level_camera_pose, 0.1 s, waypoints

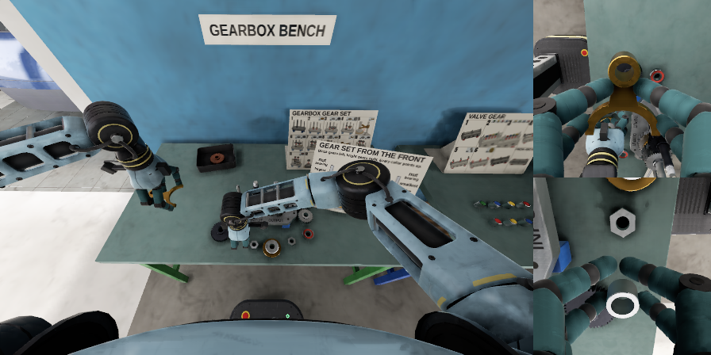R -86 638 229, -1 100 1, -1 1 -100, 1, tips 19 -11 128, 19 6 126, -19 21 131, -19 -20 131. L -269 409 263, 0 100 0, 0 0 100, 15, tips 19 16 129, 19 -15 128, -19 -37 131, -19 38 131. Base. Head 0 52. Camera 728, 0 78 62, 100 0 0
R478659307499600501499501400001t500500500i500500500m500500500r500500500 L433602316500600500500500600015t500500500i500500500m500500500r500500500 B500500500 E500500

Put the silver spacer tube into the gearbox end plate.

R483649312500600500499500400000t500501499i500499499m500485495r500515494 L433602316500600501500499600000t500497499i500504499m500522496r500478496 B499500499 E500498
